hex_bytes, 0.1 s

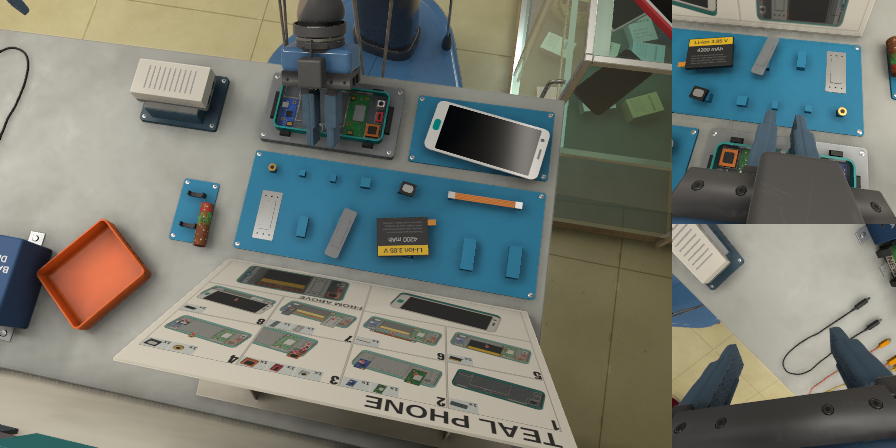R -499 573 421, 1 100 -10, -63 -7 -78, 94. L -85 722 325, -4 69 -73, -97 14 19, 19. Base. Camera 1620, -9 96 26, 100 9 0

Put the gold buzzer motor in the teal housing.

8008008008008008000008568D88667B78087AECD4800800800
